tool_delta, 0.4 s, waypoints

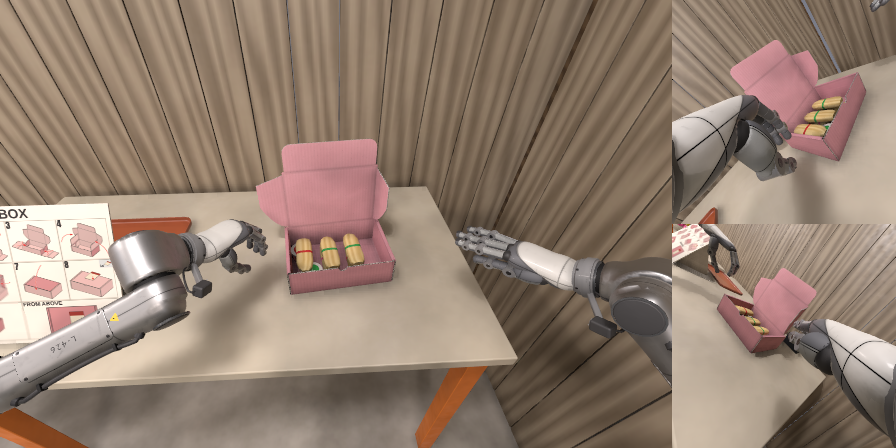R 318 479 393, -28 91 31, -60 -42 68, 36, tips 30 105 101, 29 152 109, 5 162 115, -19 157 105. L -183 473 453, 19 93 32, -47 38 -80, 30, tips 15 -28 134, 25 -74 135, 6 -74 135, -12 -74 131. Base. Head -2 39. Camera 1400, 0 64 77, 100 0 0

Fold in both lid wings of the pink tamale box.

R500500500500500500501t500500499i500503496m500504495r500500501 L500500500500500500504t515426470i504425476m499421487r495429485 B500500500 E500500
